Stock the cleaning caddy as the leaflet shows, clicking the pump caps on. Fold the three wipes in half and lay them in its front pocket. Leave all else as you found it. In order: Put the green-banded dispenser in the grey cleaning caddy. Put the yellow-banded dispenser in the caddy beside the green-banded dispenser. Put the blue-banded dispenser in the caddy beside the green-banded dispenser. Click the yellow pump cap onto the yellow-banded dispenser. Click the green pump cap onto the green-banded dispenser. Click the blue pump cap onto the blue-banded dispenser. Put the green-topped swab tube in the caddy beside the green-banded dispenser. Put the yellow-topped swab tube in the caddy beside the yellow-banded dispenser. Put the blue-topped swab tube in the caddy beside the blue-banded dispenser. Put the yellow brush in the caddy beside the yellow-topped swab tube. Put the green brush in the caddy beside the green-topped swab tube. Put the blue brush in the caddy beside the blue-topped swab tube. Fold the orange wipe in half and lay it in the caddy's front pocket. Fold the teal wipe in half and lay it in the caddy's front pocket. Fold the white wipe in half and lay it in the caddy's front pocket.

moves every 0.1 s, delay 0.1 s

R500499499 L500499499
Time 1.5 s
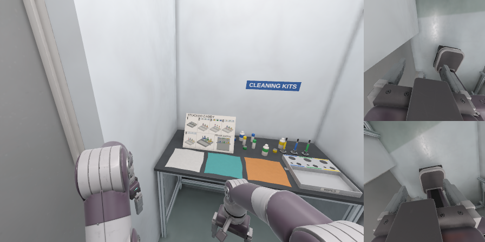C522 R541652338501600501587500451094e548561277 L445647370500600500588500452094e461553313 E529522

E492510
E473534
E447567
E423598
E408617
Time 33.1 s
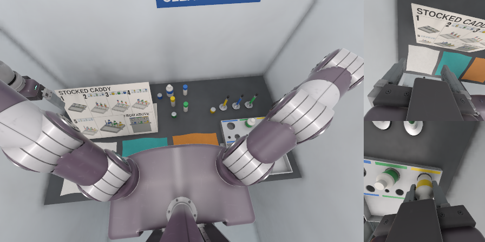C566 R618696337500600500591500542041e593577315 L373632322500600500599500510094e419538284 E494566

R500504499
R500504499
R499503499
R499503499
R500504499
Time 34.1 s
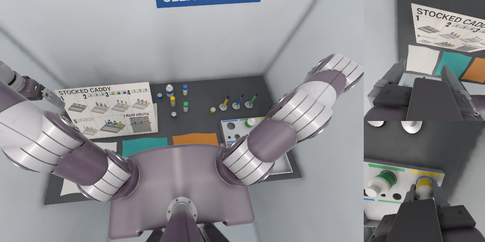C566 R618701337500600500591500542041e594582316 L373632322500600500599500510094e419538284 E494566

R500504499
R500504499
R500504499
R500504499
R500499499
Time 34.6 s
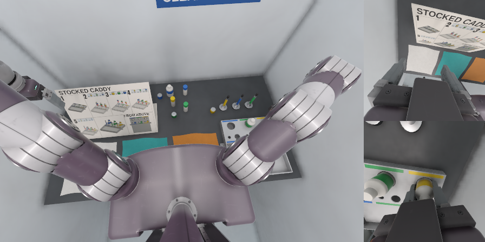C566 R618704337500600500591500542041e595584317 L373632322500600500599500510094e419538285 E494566

hold
hold
hold
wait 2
R499499499500500500521
hold
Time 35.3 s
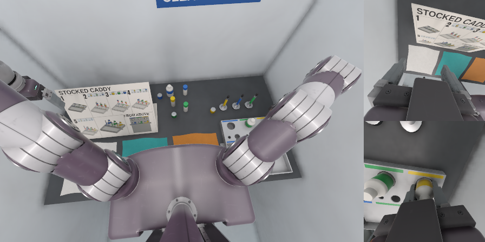C566 R618704337500600500591500542041e595584316 L373632322500600500599500510094e419538284 E494566

hold
R500499499
hold
hold
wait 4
R500491499
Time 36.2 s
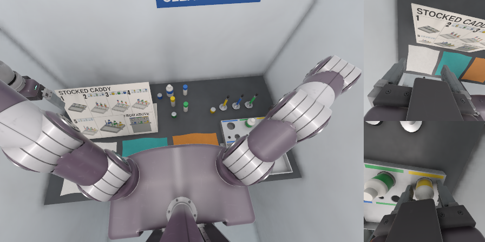C566 R618704337500600500591500542062e595584317 L373632322500600500599500510094e419538284 E494566

R500482499
R500473499
R498467499
R495462501
R489461503
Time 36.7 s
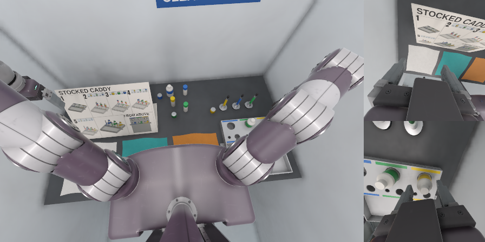C566 R618693337500600500591500542062e592575314 L373632322500600500599500510094e419538284 E494566

R476467507
R465475510
R459480512
R458482513
R457487513
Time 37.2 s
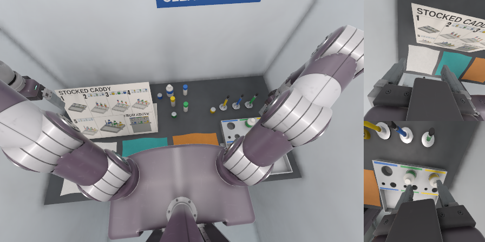C566 R604677342501600500591499542062e579561313 L373632322500600500599500510094e419538285 E494566

R456493514
R455497514
R454499515
R454501515
R455501515500500501500
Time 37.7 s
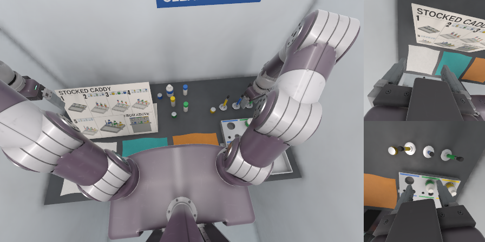C566 R580673350501600500591499542062e565556317 L373632322500600500599500510094e419538284 E494566

R455500514
R454500515
R454500515
R455500515
R455500515
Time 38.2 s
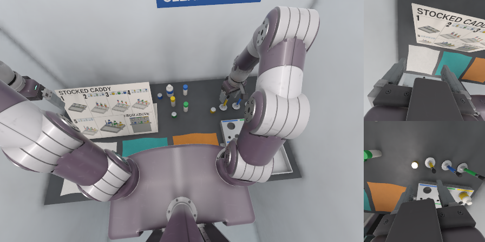C566 R556674359501600500591499542062e550557323 L373632322500600500599500510094e419538284 E494566

R455501515
R455501515
R455502516
R455504517500503501500
R456507518500505501500
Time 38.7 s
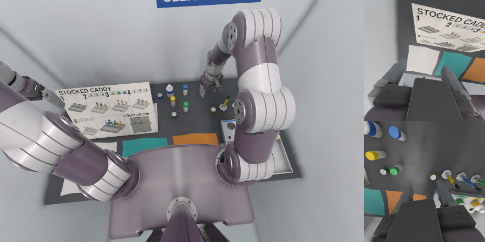C566 R534674367501600500591500542062e536561327 L373632322500600500599500510094e419538284 E494566

R457509518501506501500
R458509519501507501500
R458509519500507501500
R457510519500506501500
R457510518501506501500
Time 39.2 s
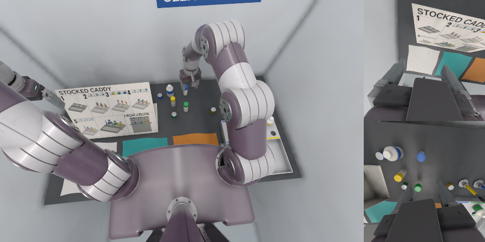C566 R510679377501600499595500532062e522572333 L373632322500600500599500510094e420538284 E494566

R458510518501507501500
R462509517501506501500
R467507514501505500500
R474505511501504501500
R482504507501503501500
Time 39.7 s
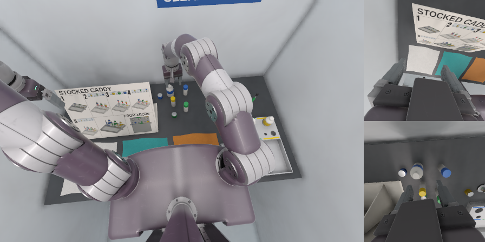C566 R487684388501600499598499520062e511587337 L374632322500600500599500510094e420538284 E494566

R491502503
hold
hold
R501500499
hold
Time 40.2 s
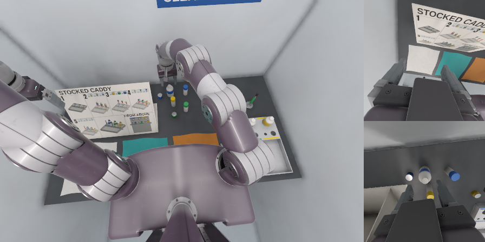C566 R482686391501600500598499518062e508592337 L374632322500600500599500510094e420538284 E494566

R501504500
R501509500
R501514500
R501518500
R502523500
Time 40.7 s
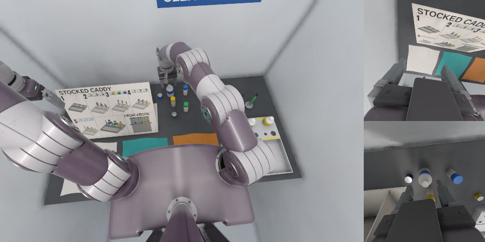C566 R482691391500600500598500518062e508596338 L374632322500600500599500510094e420538284 E494566

R502524501500500500497
R502523501
R501521500
R501516500
R501510500
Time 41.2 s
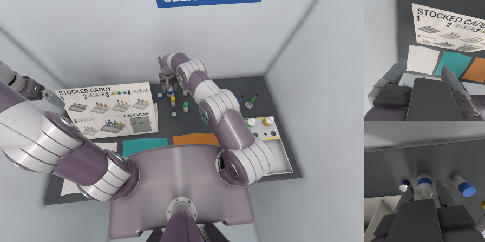C566 R482704391501600499598499518059e507608339 L374632322500600500599500510094e420538284 E494566

R501505499
R501501499
hold
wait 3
R502499499
hold
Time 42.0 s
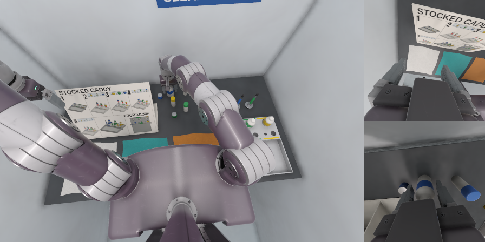C566 R482706392501600500598499518059e508611339 L374632322500600500599500510094e420538284 E494566

hold
hold
R501499499500500501469
hold
hold
hold
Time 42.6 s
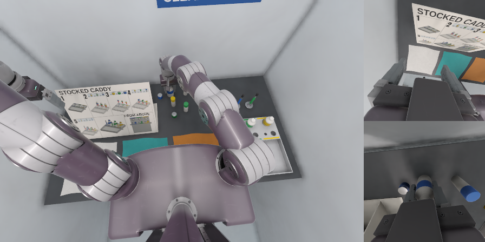C566 R482706392500600500598500518041e508611339 L374632322500600500599500510094e420538284 E494566

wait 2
R502491498
R502483498
R502473498
R503466497
R505460495
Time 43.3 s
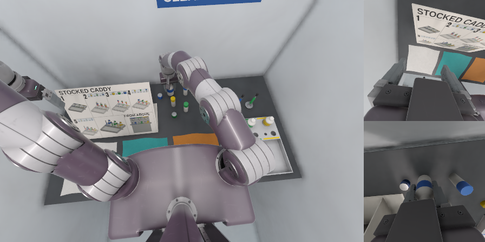C566 R483700391500600500598500518041e508604339 L374632322500600500599500510094e420538284 E494566

R510459493
R519462489
R528469484
R533479480
R536488476
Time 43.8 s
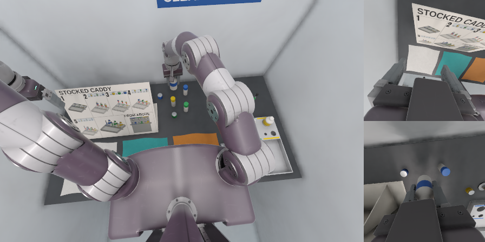C566 R490680387499600500598501518041e513581335 L374632322500600500599500510094e420538284 E494566

R538494474
R540498474
R540500474
R540500473
R539500473
